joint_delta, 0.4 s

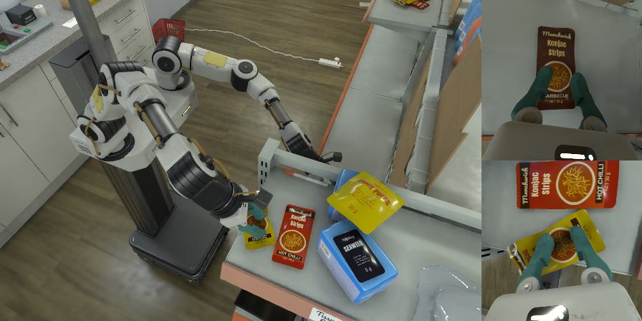R joints 2 35 -34 66 -129 -65 -63, 617 -324 363, 54 21 -81, 36 -93 0, 24. L joints 20 99 76 56 53 -37 54, 722 68 38, 72 -8 -69, -11 -99 1, 24. Torso joints 801. Camera 743 -625 961, -30 56 -77, 90 43 -4

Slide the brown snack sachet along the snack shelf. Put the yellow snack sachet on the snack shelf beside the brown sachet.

R623606557313544338368501 L639481558790415409692536
